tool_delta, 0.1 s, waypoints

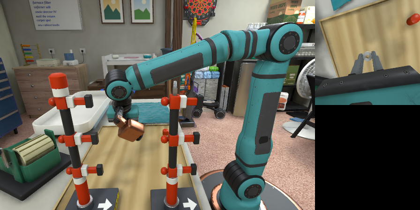R -130 340 606, 0 95 32, 100 0 2, 25. Camera 417, 0 35 94, 100 1 0

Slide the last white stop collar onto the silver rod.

R494565380512500466492
